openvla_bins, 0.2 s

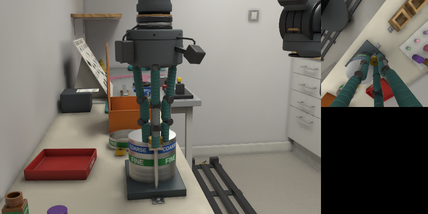R -9 56 651, 1 97 22, 3 22 -97, 25. Camera 325, -1 -97 -23

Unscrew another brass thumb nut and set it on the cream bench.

128 128 128 127 45 108 32
